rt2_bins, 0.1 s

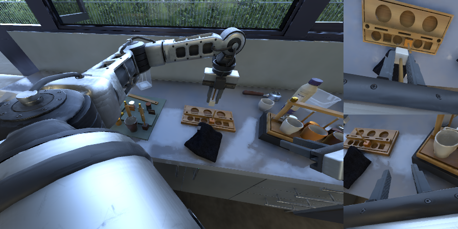R 502 -53 123, 40 71 -58, 87 -49 0, 41. L 478 226 146, 0 0 -100, 55 -84 0, 23. Base. Head 48 45. Camera 95 60 440, 48 52 -71, 74 -67 0

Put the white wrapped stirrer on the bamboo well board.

0 128 128 128 128 128 128 160 137 114 122 128 128 129 229 128 128 128 128 128
